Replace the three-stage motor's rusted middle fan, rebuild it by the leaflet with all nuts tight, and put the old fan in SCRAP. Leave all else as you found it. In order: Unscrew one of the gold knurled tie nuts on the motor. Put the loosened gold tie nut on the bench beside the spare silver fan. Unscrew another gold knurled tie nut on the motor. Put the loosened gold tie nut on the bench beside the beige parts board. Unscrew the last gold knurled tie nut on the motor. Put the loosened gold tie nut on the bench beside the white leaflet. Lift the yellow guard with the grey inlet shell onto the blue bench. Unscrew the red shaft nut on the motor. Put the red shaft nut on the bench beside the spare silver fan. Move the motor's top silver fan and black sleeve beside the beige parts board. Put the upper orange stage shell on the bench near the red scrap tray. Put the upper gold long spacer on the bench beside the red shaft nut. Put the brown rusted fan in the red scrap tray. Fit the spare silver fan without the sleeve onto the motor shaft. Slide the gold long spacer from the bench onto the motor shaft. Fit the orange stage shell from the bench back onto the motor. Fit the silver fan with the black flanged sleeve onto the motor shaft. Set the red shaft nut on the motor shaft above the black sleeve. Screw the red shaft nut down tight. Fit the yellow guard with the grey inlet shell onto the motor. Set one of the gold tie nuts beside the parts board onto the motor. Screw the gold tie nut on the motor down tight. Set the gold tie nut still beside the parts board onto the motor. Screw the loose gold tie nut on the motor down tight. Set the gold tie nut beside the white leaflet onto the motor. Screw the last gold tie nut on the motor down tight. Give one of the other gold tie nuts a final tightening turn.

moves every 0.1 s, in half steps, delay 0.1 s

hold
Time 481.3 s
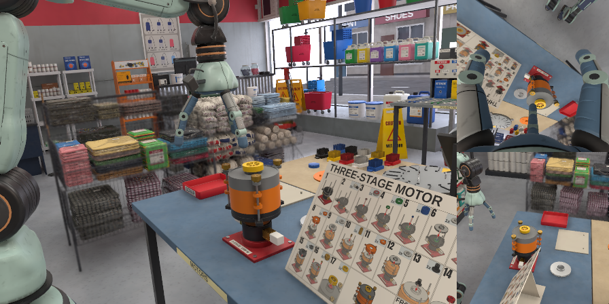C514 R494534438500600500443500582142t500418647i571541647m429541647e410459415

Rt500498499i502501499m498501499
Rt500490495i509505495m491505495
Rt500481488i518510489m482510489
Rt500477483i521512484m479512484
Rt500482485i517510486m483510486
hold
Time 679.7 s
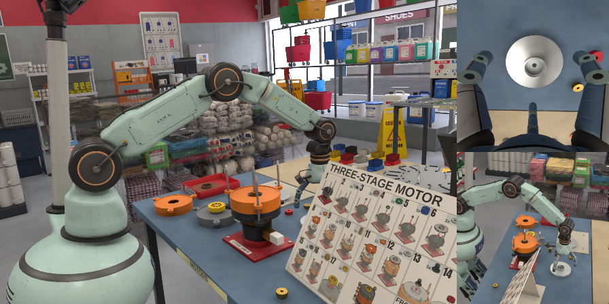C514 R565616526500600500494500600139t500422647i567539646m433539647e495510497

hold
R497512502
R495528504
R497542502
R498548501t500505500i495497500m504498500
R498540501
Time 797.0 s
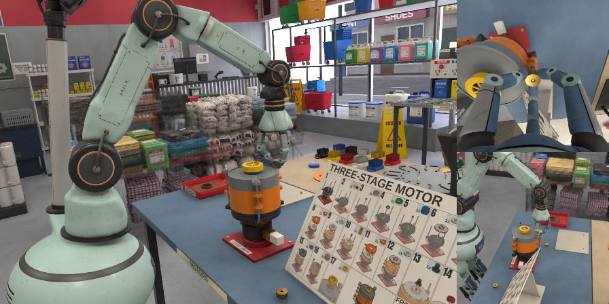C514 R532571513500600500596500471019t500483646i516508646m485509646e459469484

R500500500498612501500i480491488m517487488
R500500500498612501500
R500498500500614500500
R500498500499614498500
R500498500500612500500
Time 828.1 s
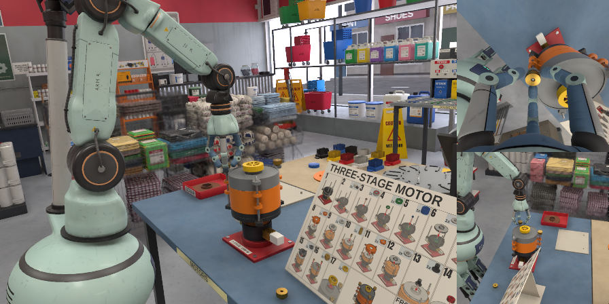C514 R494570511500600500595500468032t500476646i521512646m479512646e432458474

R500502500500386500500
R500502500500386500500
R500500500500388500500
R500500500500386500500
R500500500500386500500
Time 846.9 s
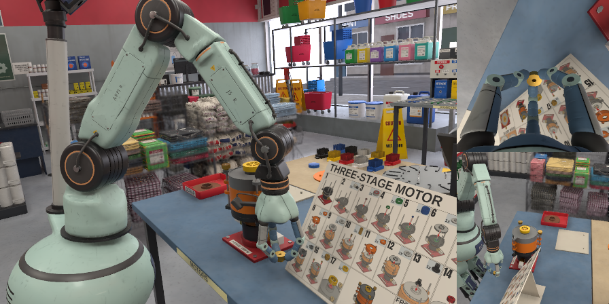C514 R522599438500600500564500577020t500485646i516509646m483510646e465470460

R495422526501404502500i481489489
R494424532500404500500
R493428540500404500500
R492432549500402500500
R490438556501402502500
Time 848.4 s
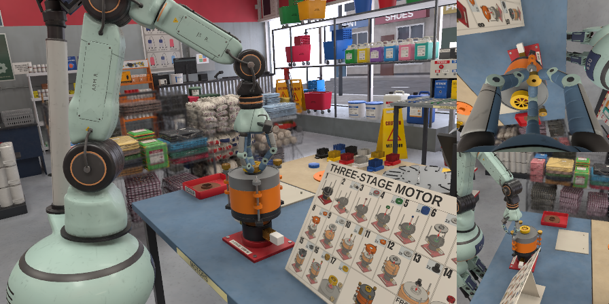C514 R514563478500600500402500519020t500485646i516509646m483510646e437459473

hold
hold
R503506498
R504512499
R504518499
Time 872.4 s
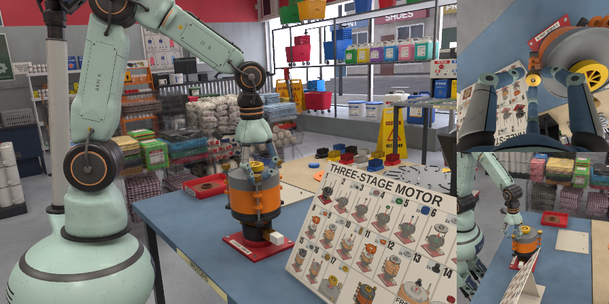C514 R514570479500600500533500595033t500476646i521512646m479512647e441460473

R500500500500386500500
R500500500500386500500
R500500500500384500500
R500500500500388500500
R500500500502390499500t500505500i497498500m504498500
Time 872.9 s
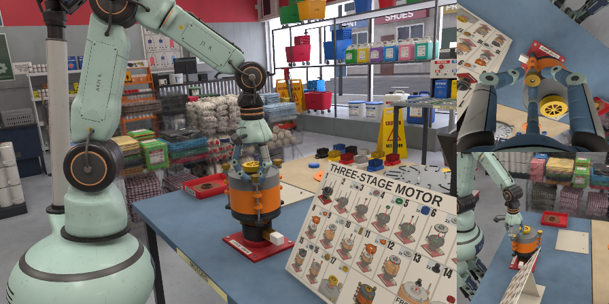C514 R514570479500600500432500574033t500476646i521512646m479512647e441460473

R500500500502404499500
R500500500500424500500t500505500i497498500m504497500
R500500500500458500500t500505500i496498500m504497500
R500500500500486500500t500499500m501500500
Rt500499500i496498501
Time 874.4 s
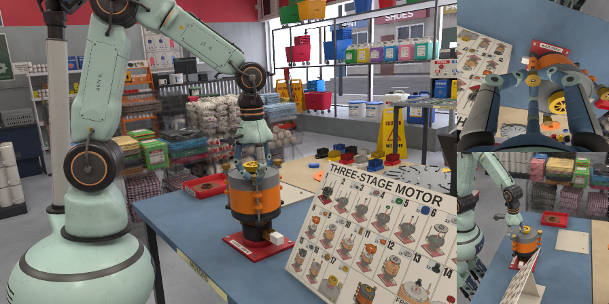C514 R514570479500600500482500598019t500483646i516508646m485510646e441460473

R500498500500610500500
R500500500500612500500t500522488
R500498500500612500500
R500498500500612500500
R500500500500612500500
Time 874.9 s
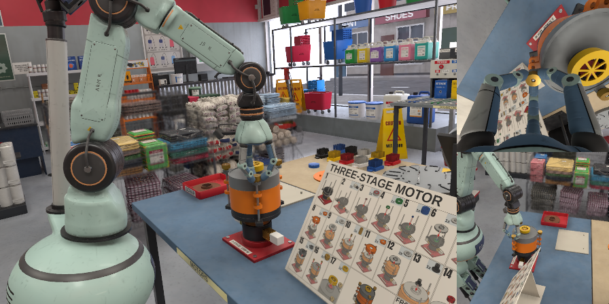C514 R514570479500600500576500565019t500483646i516508646m486510646e441460473

R500498500500610500500
R500498500501610502500i472488482m525481481
R500500500501610502500
R500498500500612500500t500520489i474489484m523482483
R500498500500610500500t501516492i479493489m518485488
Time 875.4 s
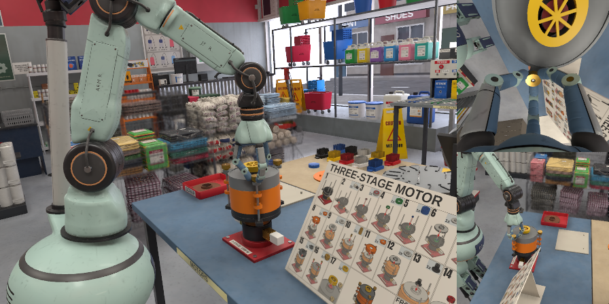C514 R514571479500600500594500467019t500483646i516508646m486510646e441460473

R500500500500598500500
R500500500500584500500t501516492
R500498500500568500500t501516492i478493489m517484488
R502498499500550500500t501517492i477493488m519483487
R502500499500540500500t501519490i474491485m521482484
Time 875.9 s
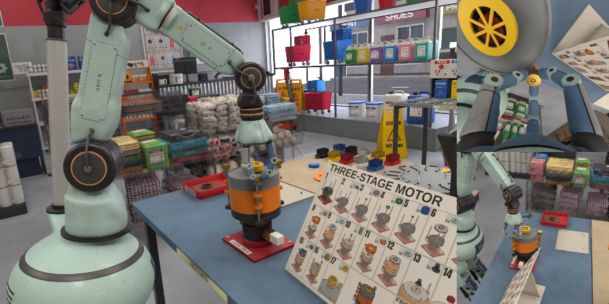C514 R514570479500600500543500410019t500483646i516508646m486510646e441460473

R500500500500528500500t501522488i472490483m523480482
R499500498500516500500t501523487i471490482m525479481
Rt501523487
Rt501523487m524479481
hold
R500498500500506500500t501526485i467488478m527478477
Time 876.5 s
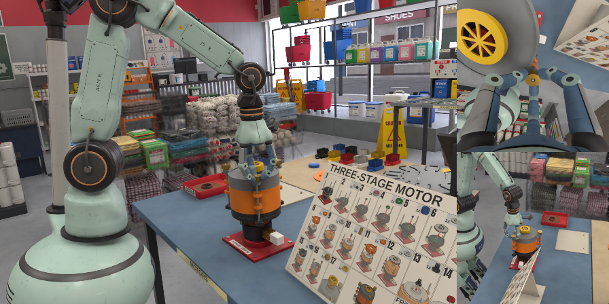C514 R514571479500600500527500404019t500483646i516508646m486510646e441460473

R500498500498532501500t501528483i465487475m529476474
R502500499498554501500t501528482
R500500497500542500500t501528482i465487474m529476473
R499498498t501528482
Rt501528482m529475473
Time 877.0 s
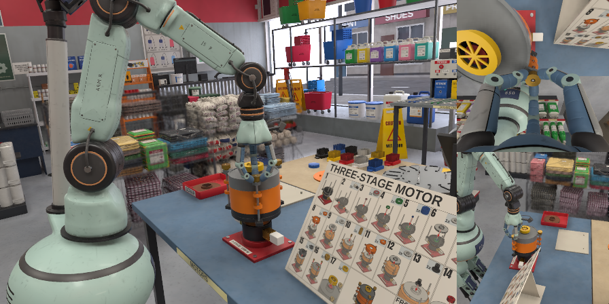C514 R514571479500600500500500400018t500483646i516508645m486510646e441460473

Rt501528482
R499498498500506500500t501528482
R500498497500532500500t501528482
R500498497500554500500t501528482
R499498498500542500500t501528482
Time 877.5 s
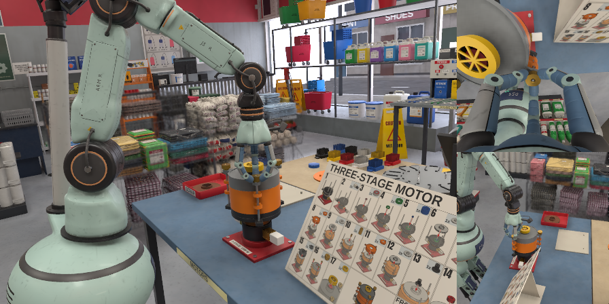C514 R514571479500600500490500401018t500483646i516508645m486510646e441460473

Rt501528482i465488475
R499498498500504500500t501528482
Rt502528482m529474473
R500498497500506500500t502528482
R500498497500532500500t502528482
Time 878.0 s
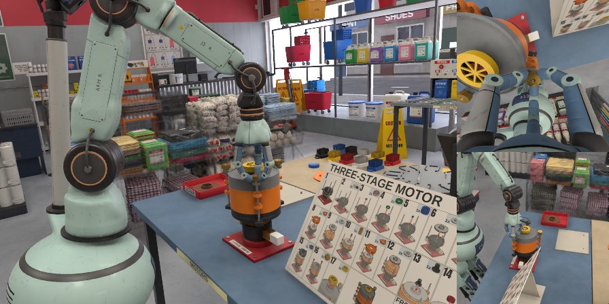C514 R514571479500600500472500404018t500483646i516508645m487510646e441460473

R499498498500554500500t502528482i464489475
R499498498500542500500t502528482
Rt502528482m528474473
Rt502528482m528473473
Rt502528482
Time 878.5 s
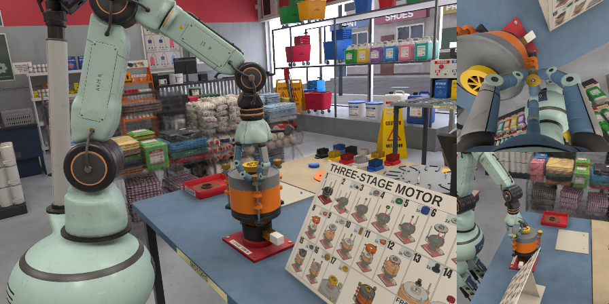C514 R514571479500600500447500415019t500483646i516507646m487510646e441460473

Rt501522487i472488482m525481481
Rt500508496i489497495m508492495
Rt500499500i501501500m499500500
R500498497500502500500t500497500i502502500m497501500
Rt500496500i503503500m495502500
R500500500t500494500i505505500m493503500
Rt500494500i504504501m493502501
Rt500496500m496501501
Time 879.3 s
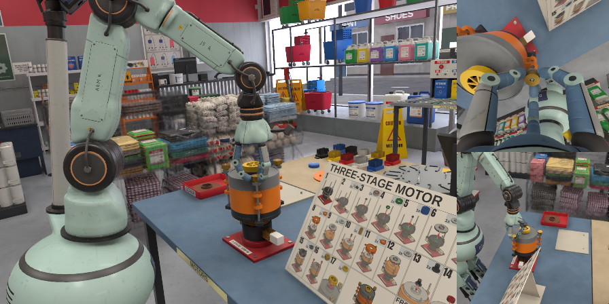C514 R514570479500600500446500416029t500477646i520510646m482513646e441460473

Rt500499500
hold
Rm500499500
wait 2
R500486500
R500472500
R502466503500498500500
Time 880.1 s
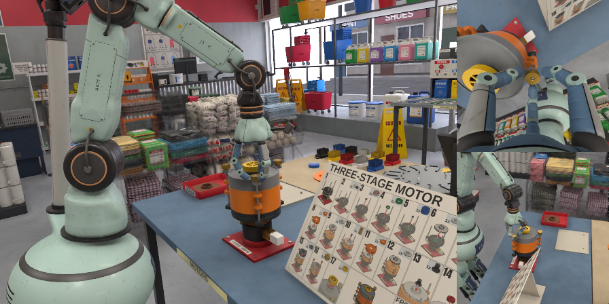C514 R514567479500600500446500416036t500474646i522512647m478513647e439460473

R504470509498490501500t500499500i501501500m499501500
R511476521498468501500
R518486534500444500500
R522492539502422499500
R522494539500406500500
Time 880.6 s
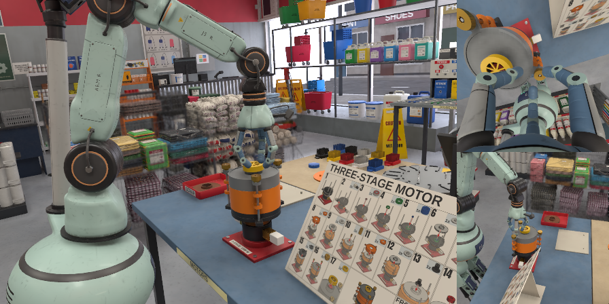C514 R517562484500600500475500403038t500473647i523513647m477514647e439460473

R520496540500398500500
R522498541501396502500
R522498541503398500500
R522498541502398499500
R522498539502400499500
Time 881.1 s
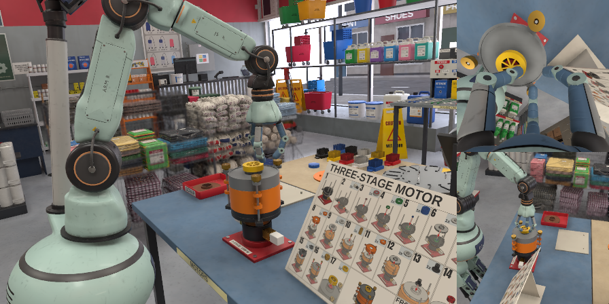C514 R523561497500600500571500430038t500473647i523513647m477514647e446462476

R522500539500396500500
R522500541500400500500
R520500540502410499500
R520502540502432499500
R521504537500456500500
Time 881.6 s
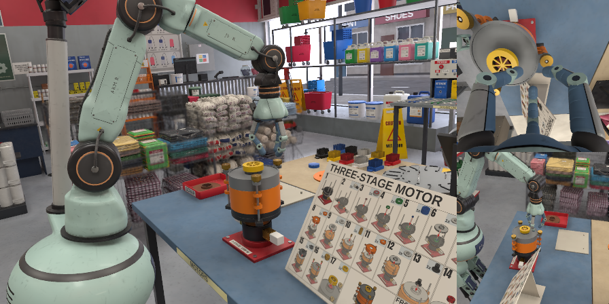C514 R529561508500600500600500508038t500473647i523513647m477514647e453465480

R517504532500478500500
R511506521
R506506511
hold
hold
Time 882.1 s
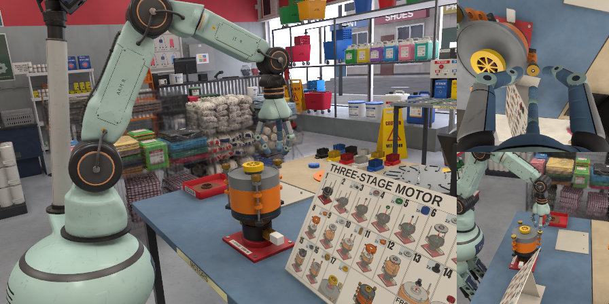C514 R532562513500600500599500517038t500473647i523513647m477514647e456467483

hold
hold
R500508500
R500518500
R500528500
R500532500t500505500i496498500m505497500
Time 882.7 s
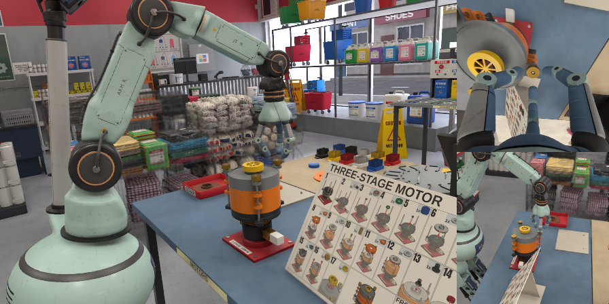C514 R532566513500600500599500517038t500473647i523513647m477514647e457468483

R500528500
R500520500t500505500i496497500m505497500
Rt500505500i495497500m505497499
R500502500t500505500m505497499
Rt500505500i495498500m505497500
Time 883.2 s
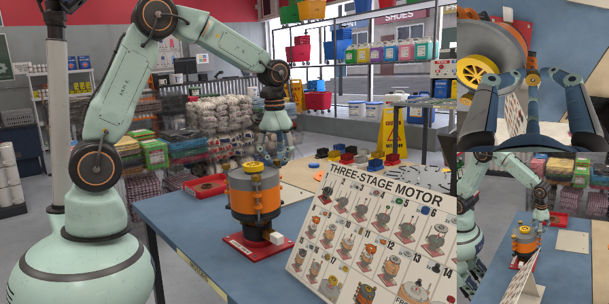C514 R532570513500600500599500517024t500480647i518510647m483510647e459469484

Rt500499500i498499500m500499500
Rt500508496i489494494m511493494
R500500500500504500500t500517491i479488486m521487486
R500500500500522500500t500518491i478487486m522487486
R500500500500546500500t500516492i480489488m520488487
R500498500500574500500m520488488
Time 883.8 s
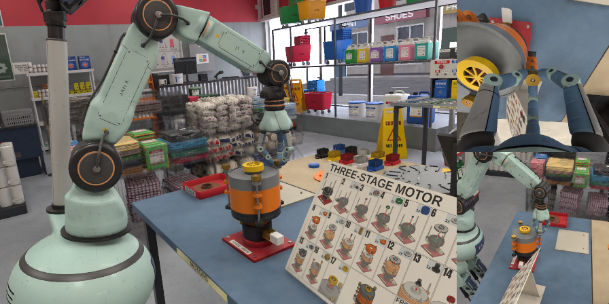C514 R532570513500600500600500506019t500482646i516508646m485509646e459469484

R500498500500598500500
R500500500500606500500t500517492i479489488m521487487
R500500500500606500500t500516492i480490488m519488488
R500498500500582500500
R500498500500558500500
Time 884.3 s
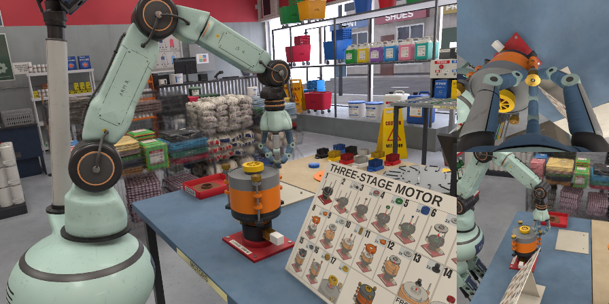C514 R532571513500600500567500426019t500482646i516508646m486510646e459469484

R500498500500540500500t500517492i478490487m519486487
R501498502500530500500t500519490i475489485m522484485
R501500502500516500500t500521488i472488482m524482482
Rt500522488i471487481m525481481
hold
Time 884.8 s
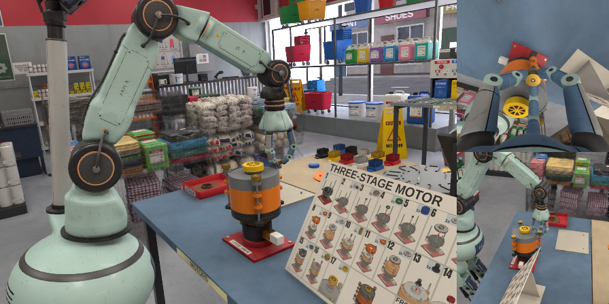C514 R532571513500600500543500410019t500482646i516507646m486510646e459469484

Ri471488481
R500498500500506500500t500524486i468486477m528479477
R500498500500532500500t500526484i466485474m530478474
R501498502500554500500t500527484i465484474m530477474
R501498502500540500500i465485474
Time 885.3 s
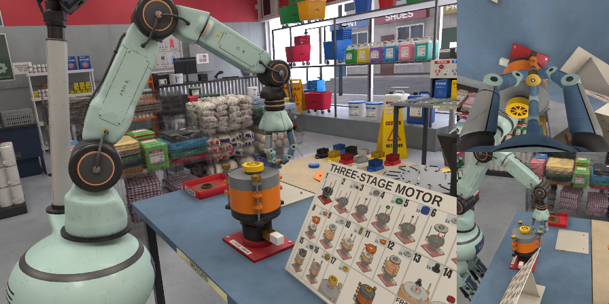C514 R532571513500600500534500406019t500483646i516507646m486510646e459469484

R500498500500516500500
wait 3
Ri464485474m529476474
hold
R502496499
hold
